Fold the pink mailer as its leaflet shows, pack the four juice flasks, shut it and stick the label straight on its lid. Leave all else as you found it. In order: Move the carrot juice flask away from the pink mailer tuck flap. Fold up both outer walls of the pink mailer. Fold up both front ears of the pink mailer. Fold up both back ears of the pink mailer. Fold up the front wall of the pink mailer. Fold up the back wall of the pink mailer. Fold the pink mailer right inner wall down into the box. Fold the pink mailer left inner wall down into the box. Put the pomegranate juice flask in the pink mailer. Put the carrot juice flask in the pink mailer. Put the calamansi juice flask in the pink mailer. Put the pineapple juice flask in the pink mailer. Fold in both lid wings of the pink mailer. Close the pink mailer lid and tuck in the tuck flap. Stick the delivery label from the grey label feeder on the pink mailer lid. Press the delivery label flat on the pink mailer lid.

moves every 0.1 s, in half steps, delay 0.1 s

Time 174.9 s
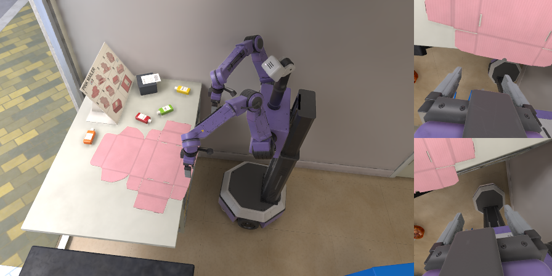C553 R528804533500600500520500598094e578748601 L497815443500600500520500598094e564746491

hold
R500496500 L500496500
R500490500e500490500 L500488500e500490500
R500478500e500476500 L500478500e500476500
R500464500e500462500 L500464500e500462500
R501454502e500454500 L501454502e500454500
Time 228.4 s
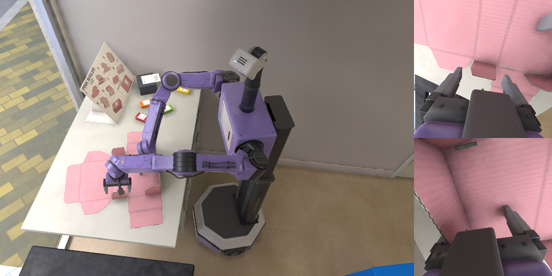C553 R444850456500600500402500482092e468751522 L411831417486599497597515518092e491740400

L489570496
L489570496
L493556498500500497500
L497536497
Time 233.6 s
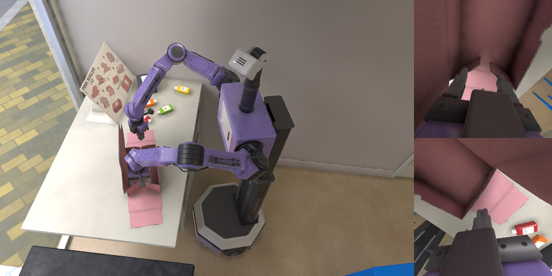C553 R430824495503600499421503561000e475731552 L437832428499600499598501518067e496726399

R464516607503564500500e521494547
R464520607504564502500e520500546
R468532602504562502500
R472544591503558500500
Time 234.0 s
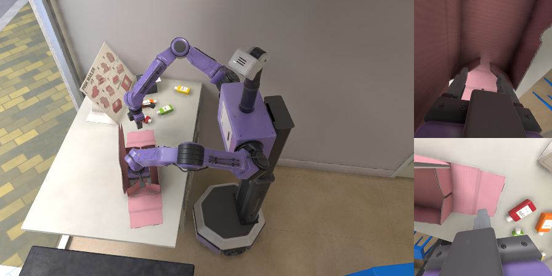C553 R425826514501600499452502587000e479730561 L437832428499600499598501518067e496726399

R476548569503546500500
R483544545500532500500
R488538523500516500500
R491532508
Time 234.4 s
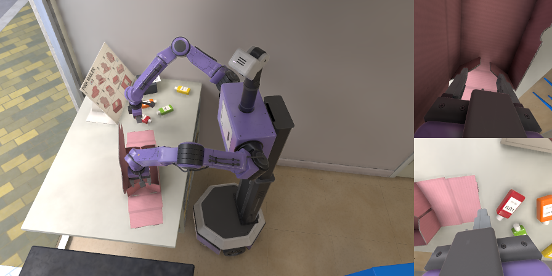C553 R422833528500600500480500598000e480732565 L437832428499600499598501518067e496726399

R493528501
R493520498
R493514498
hold
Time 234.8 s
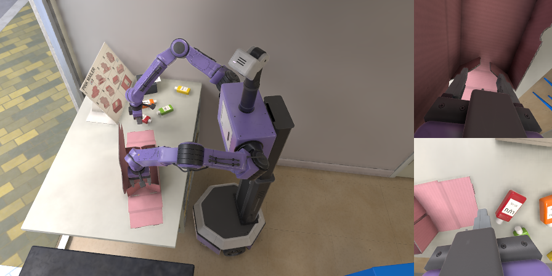C553 R422837529500600499483500598000e479734564 L437832428499600499598501518067e496726399

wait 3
R492506499
R489508499
R485510497
R486510496
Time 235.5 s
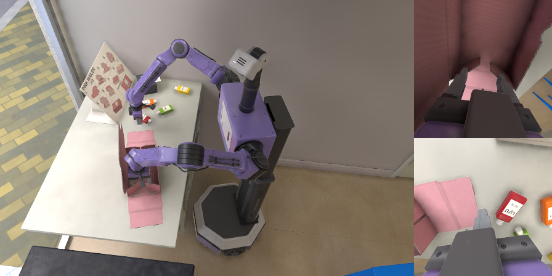C553 R421838529500600499483500598000e478734564 L437832429499600499598501518067e496726399

hold
hold
R492506499
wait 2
R492512499
R490520500502498499500
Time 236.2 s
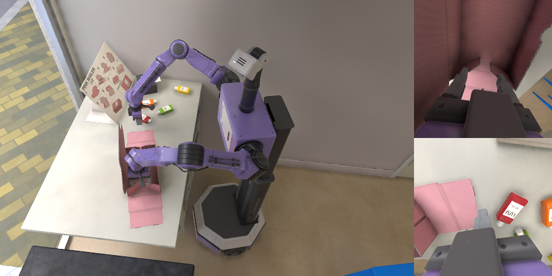C553 R421838529500600499483501598000e478735564 L437832429499600499598501518067e496726399

R490540500502494499500
R490558500502492499500e485536494
R492564499502492499500
R492554499500494500500
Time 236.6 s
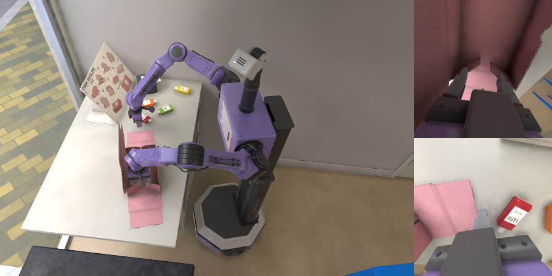C553 R420845529500600500479500598000e476738562 L437832429499600499598501518067e496726399

R493536498
hold
R495510494
R495508488
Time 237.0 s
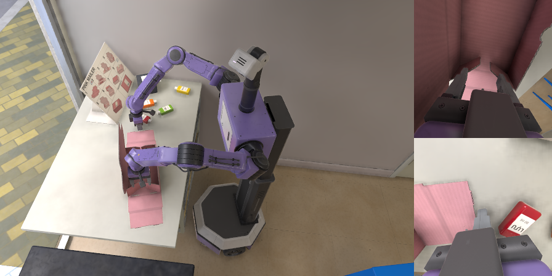C553 R420850529499600500477500597000e475742562 L437832429499600499598501518067e496726399

R497508484
R498508481
R496508483
hold
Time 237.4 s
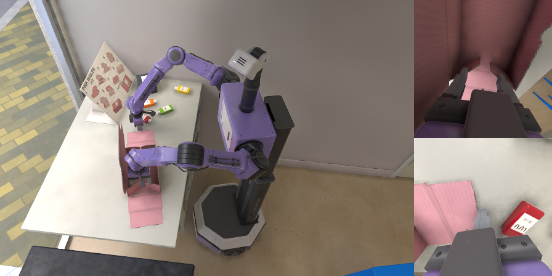C553 R421850527499600500477500597000e474742561 L437832429499600499598501518067e496726399

R494504492498500507500
R494502492496500517500
R494494492492504522500
R495488491487510521500
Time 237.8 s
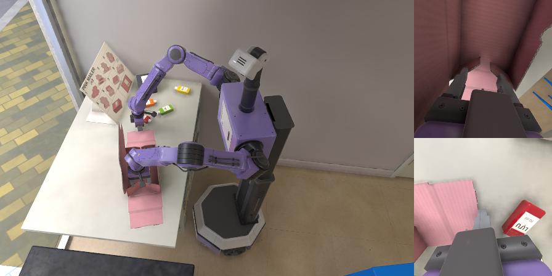C553 R421850527493600500477499597000e475740561 L437832429499600499598501518068e496726399

R495478488479514512500
R494472487472516500500 L496532501502502496497
R496470483467510488500
R496470480463504481500
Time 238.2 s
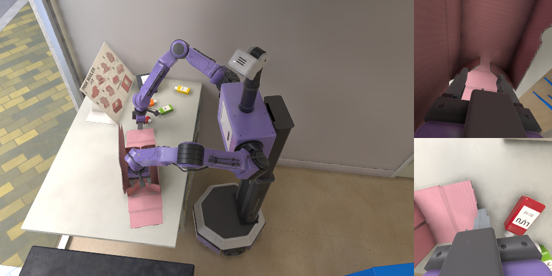C553 R421845526486598488486510598000e479736566 L437832428499600499598501517067e496726399

R495472475459498479500
R495476473458494478500
R497480468458490480500
R496482464458488480500
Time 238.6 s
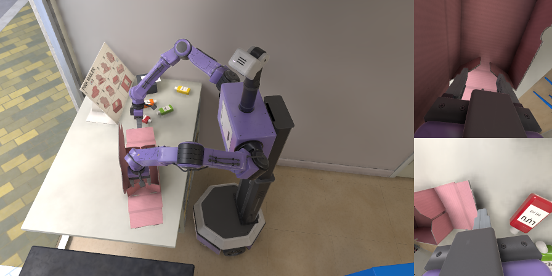C553 R422840523498594466487534593000e483743576 L437832428499600499598502517066e496726399

R498488460458490483500
R500494459456492484500
R499510462460496489500
R498526463465498492500
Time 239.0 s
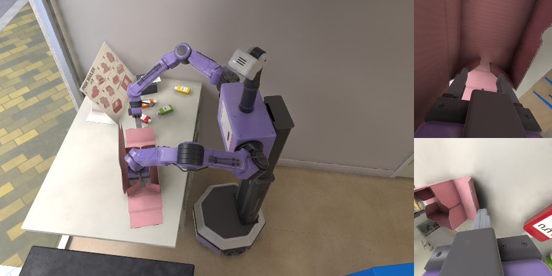C553 R423837517510582443486558580000e483751578 L437832428499600499599502517067e496726399

R498542466475500495500
R497552468e490546488 Le492518499
R500554474493500498500
R498546478
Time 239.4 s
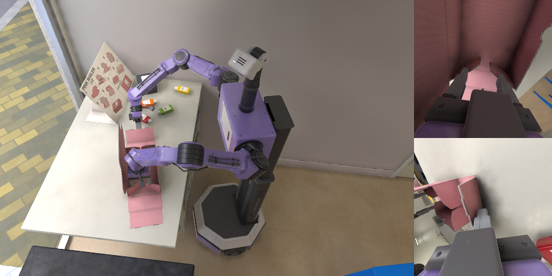C553 R423844512512573432487569572000e481759577 L437832428499600499599502517066e496726399

R497530484
R494514489
R494496492
R494484492503500500500
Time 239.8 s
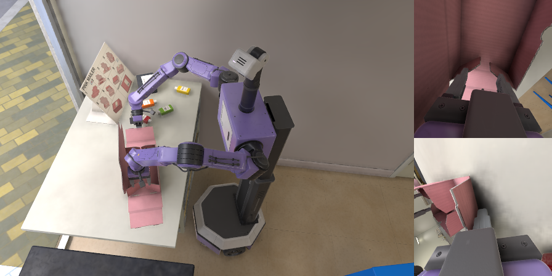C553 R424848509512572432487569571000e480763575 L437832428499600499599502517067e496726399

R494472489504500499500
R494464484504500499500
R497458474507500499500
R499452464507500499500
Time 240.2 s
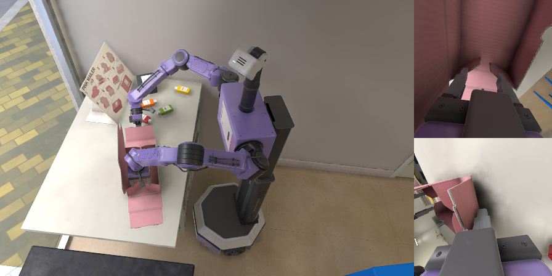C553 R424842508512574433487568572000e481760576 L437832428499600499599501517068e496726399

R501454455508500501500 L497534503503498497508
R502460446508500501500
R503472441508500501500 L498534501503500497500
R503484438508500501521 L498532501
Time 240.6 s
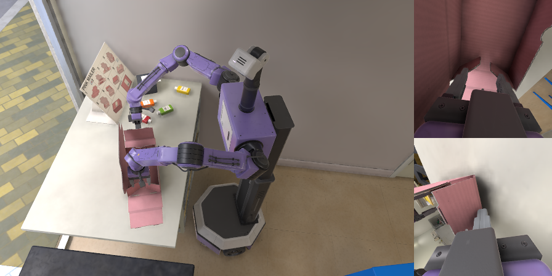C553 R426832500511577438486563576000e480751574 L437832429498600499598502518066e496726399

R503496438508500501500
R503504443508500501532
R501508455507500499500
R499504467504500499500
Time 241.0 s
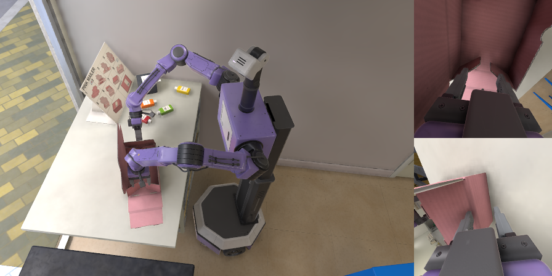C553 R427831490510580441485559579049e477747569 L437832429498600499598502518067e496726399

R496504480
hold
hold
hold
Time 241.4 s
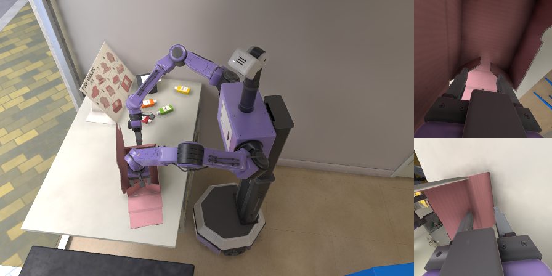C553 R428831489511581442485559580049e477746568 L437832429498600499598502518067e496726399

R494504489
R496502483502500499500e499504498
R497500474503500500500e495494488
R499500462508500501500e491482474
R501502455515500503503e486472457
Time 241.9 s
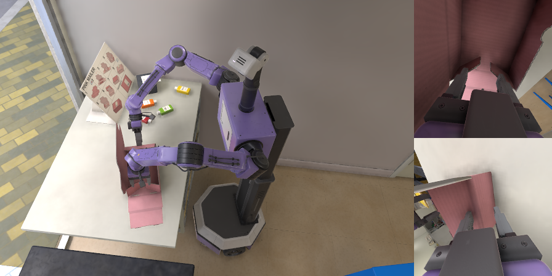C553 R428831487510582443485558580049e476745566 L437832429498600499598502518067e496726399

R502508452525500505503
R499518462534502506504
R495524475539504512500
R490530485539504519505
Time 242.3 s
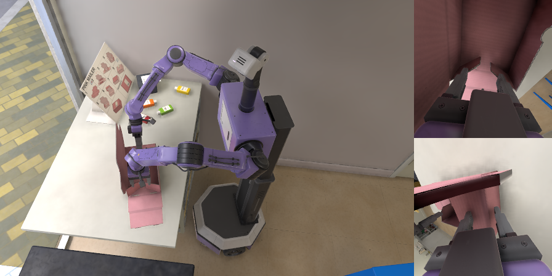C553 R429831481508588454484547587054e474740558 L437832429498600499598502518067e496726399

R485534491537504526500
R482540494533506530500
R479546499527506535500
R477548504520506540496
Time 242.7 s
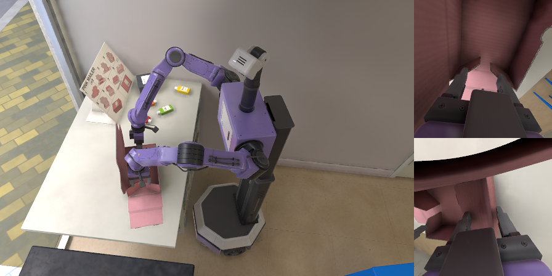C553 R428835479494596475481524595059e473730542 L437832429498600499598502517068e496726399

R475546510514506543500
R475540513512504539489
R477530513514504533500
R480522511515504524500
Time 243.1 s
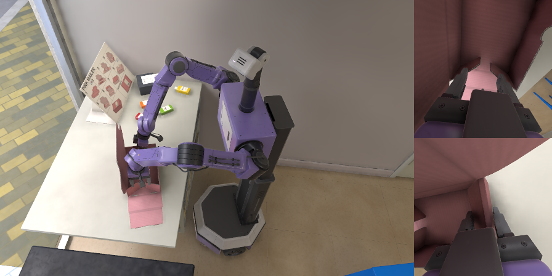C553 R425843481469594485481510598044e478722519 L437832429498600500598502517067e496726399

R485516507511504514500
Re516508466
hold
Re491500518
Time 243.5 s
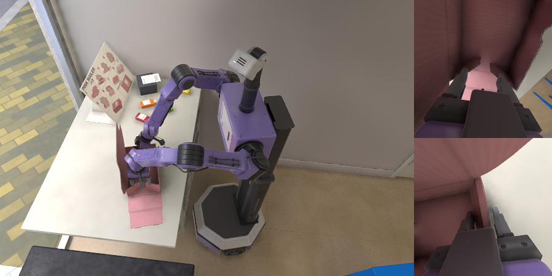C553 R424845482459591491482501598044e486723500 L437832429498600500598502517067e496726399

Re486498524
Re479498538
Re472502554
Re465506573
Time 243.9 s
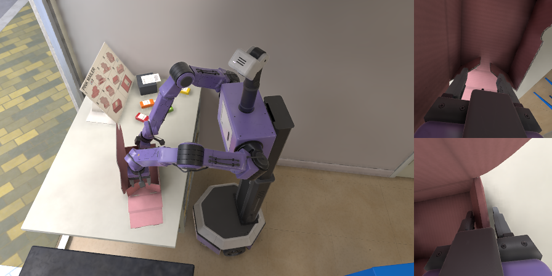C553 R424845482459591492482501598044e482723506 L437832429498600500599502517067e496726399

R490506500502500499492e464512579
R490506503506500501500e476512549
R489504506511502501500e490508513
R491502508513502503500e501502492
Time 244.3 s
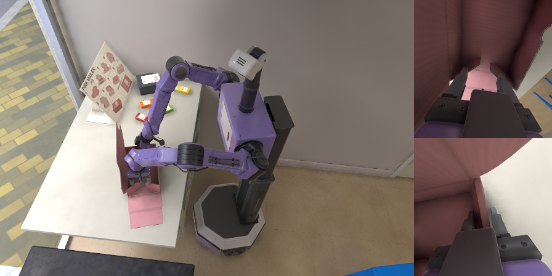C553 R424845482459591493482500598037e478724516 L437832429498600500599502517067e496726399

R491500508511502501496
R489498509510502502500
R490498510508502501497 L498530501
L498516501
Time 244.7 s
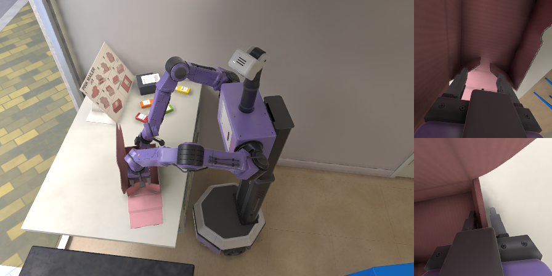C553 R423844484457590500484492598031e478724514 L437832429498600500599502517067e496726399

R493502504 L502498499501498494500
L504476489502488496500
R496502501500500500492 L507460474500476497500
L513462450502456499500
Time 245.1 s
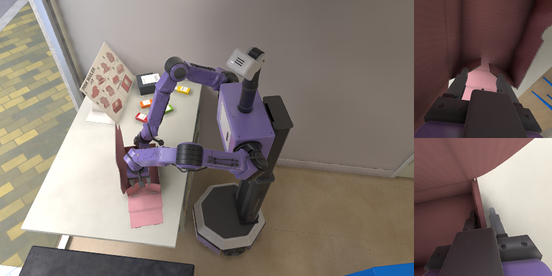C553 R422844485457590502484491598030e479724515 L437831428500600500598500519066e497725399

R503502500501500502490 L517476429500438500486
R502510499501500502490 L518490418500428500500
R502518499 L515498412500426500473e521480472
R500526500 L514504413500424500500
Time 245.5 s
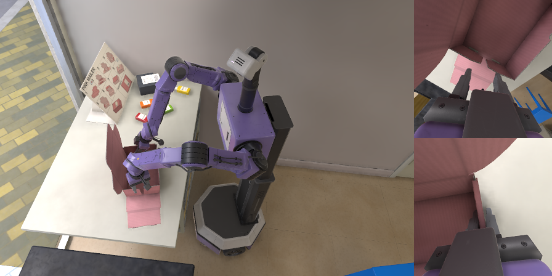C553 R422844485457590501484491598017e479724515 L440825417500600500586500550052e502719395

R500536500 L514510413499424498474
R500540500502502499508 L513514412499424498500
R500538500 L511518413499424498500
R498534501503500497500 L511520413500424500500
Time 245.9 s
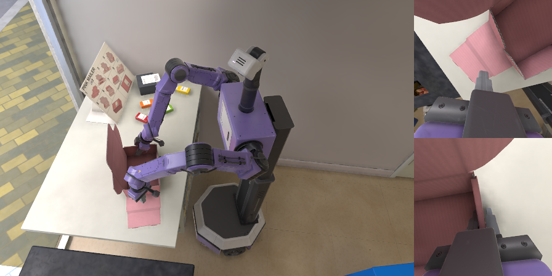C553 R423846485456590501484492598017e478725513 L443826401500600500554500584000e504716391

R497530500 L511522416499426498500
L511528419499426498500
L508536428499432498500
L505540446500446500500
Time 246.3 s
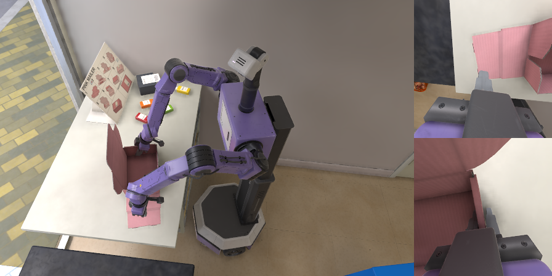C553 R423847485458591501485492598017e477726514 L446829386500600500509500600000e505717388

L502538465500464500500
L499534483
L496528493
L494522499499498498500
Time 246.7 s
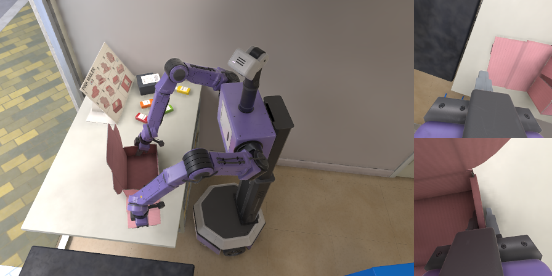C553 R423847485459591501485492598017e477726514 L447836378500600500483500598000e503720387

L494518499
L494512499500500500500
hold
L496504501
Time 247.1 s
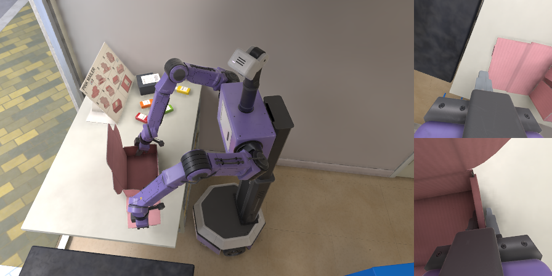C553 R423847485459591501485492598017e477726514 L447839378500600500482500598000e502722387

hold
hold
hold
hold
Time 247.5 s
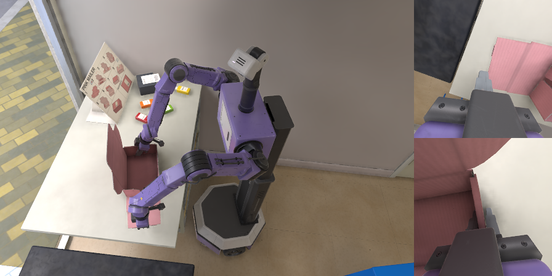C553 R423847485459591501485491598017e477726514 L447839378500600500482500598000e502722387

hold
hold
L498500501
L500498503
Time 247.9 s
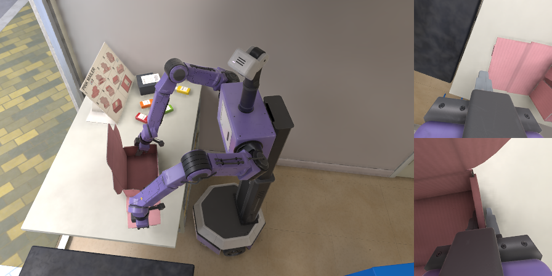C553 R423847485459591501485491598017e477726514 L447839378500600500482500598000e502722387

L500498503
hold
hold
hold
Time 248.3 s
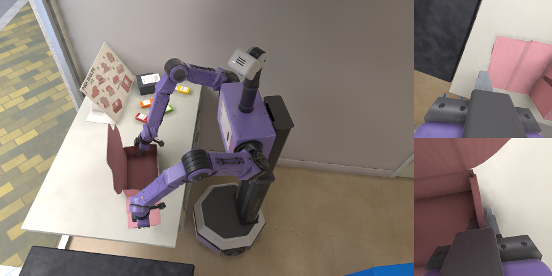C553 R423847485459591502485491598017e477726514 L448838379500600500482500598000e503721387

hold
hold
hold
R494526499
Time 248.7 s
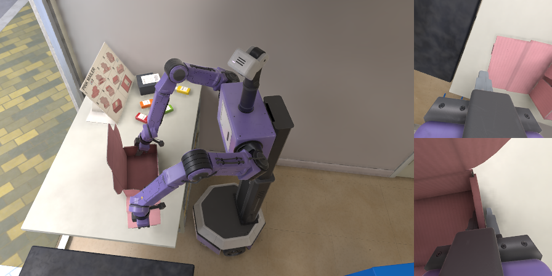C553 R423847485459591502485491598017e477726514 L448838379500600500482500598000e503721387

R494528499
R494530499501498504510
hold
R494532499
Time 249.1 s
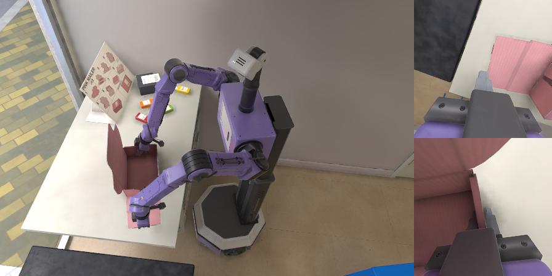C553 R423847485459591502485491598019e477726514 L448838379500600500482500598000e503721387

hold
hold
R492528499504496507491
R492528499505496509488
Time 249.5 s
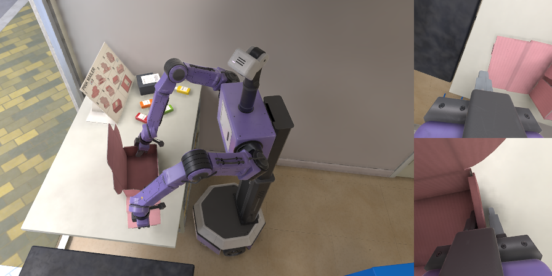C553 R423848485461592501486493599025e477727515 L448838379500600500482500598000e503721387

hold
hold
hold
R492526499508492509500
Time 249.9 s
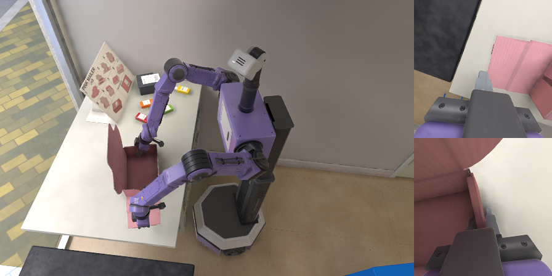C553 R423848485461592500487494599017e477727516 L448838379500600500482500598000e503721387

hold
hold
hold
hold
L488508495
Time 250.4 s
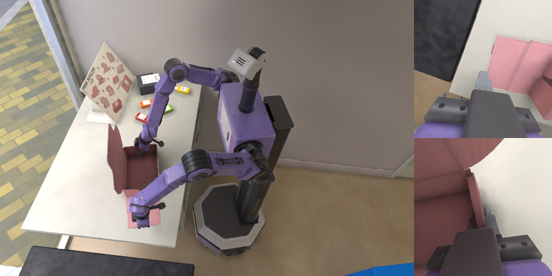C553 R423848485460592501487494599017e477727515 L448838379500600500482500598000e503721387

L480518491500504500500
L477538491499508498500
L481556493499512498500
L486560496500510500500
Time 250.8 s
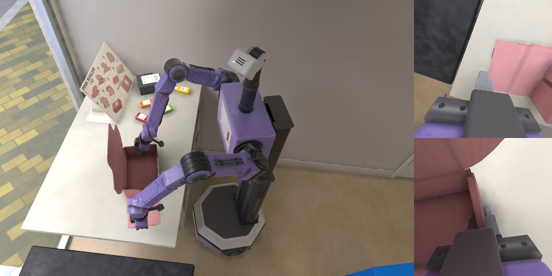C553 R423848485460592501487493599017e477727515 L446841378500600500484500599000e501724387

L492552499500508500500
L494534499
L496518501
L494506505
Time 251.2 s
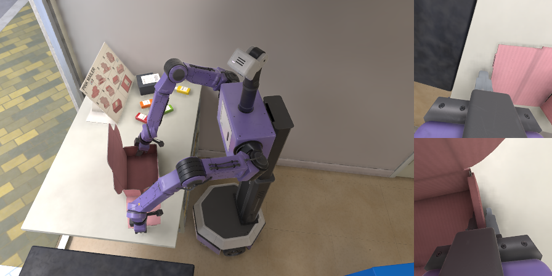C553 R423848485460592501487493599017e477727515 L444850377500600500490500599000e498732386

L495506509
L493506516
L493506519502500499500
L493506516
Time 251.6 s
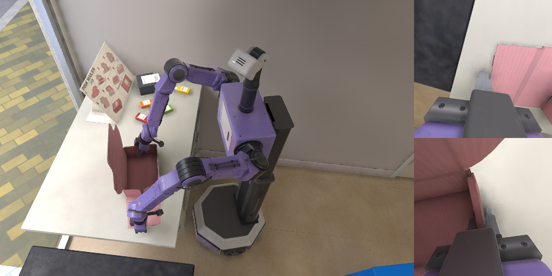C553 R423848485460592501487494599017e477727515 L444850378500600499489501599000e497732387

L493504511501500502500
L495502507499500508500
L495498504498500517500
L495492504501496523500
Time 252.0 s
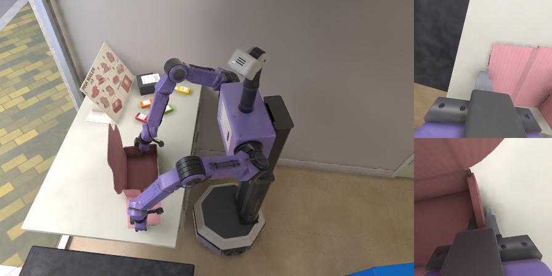C553 R423848485460592501487494599017e477727515 L444850380498600499489501599000e497731388

L497484505505490525500
L495474507515486518500
L495470509526484510500
L493468514536490499500
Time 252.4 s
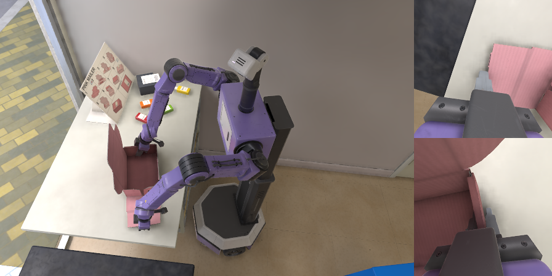C553 R423848485461592500487494599017e477727515 L444847380484599501484496599000e501725386

L493470519543496496500
L491472523545504494500
L490474529546508493500
L490478532545510494500
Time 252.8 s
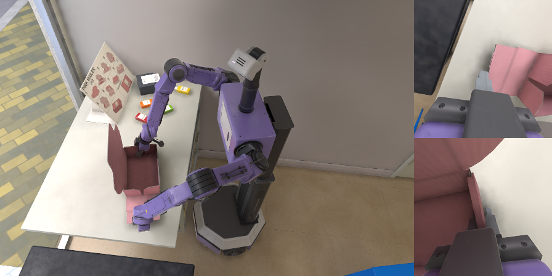C553 R423848485461592501487494599017e477727515 L444841382485596524481474595000e508728371

L490482535546510496500
L489488537546510499500
L489496540545508501500
L488512539542504504500
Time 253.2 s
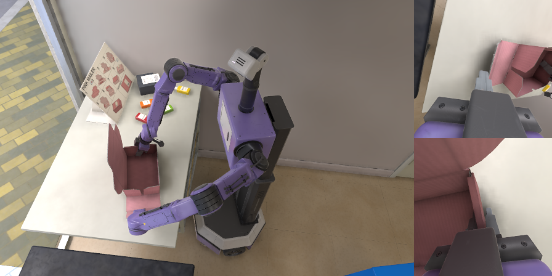C553 R423848485461592501487494599017e477727515 L443837388490586549485450585000e512737362

L490528535535500505500
L491542530524500504500
L491550530
L491550530
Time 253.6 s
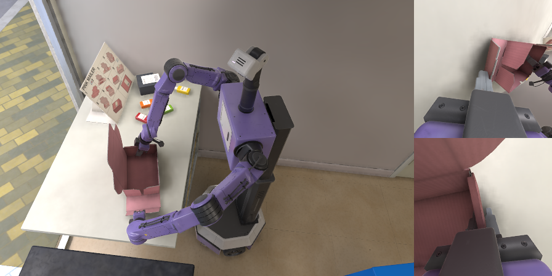C553 R423848485461592501487494599017e477727516 L442841393489573568489431572000e512750358

L492546525
hold
L495506504
L495490504
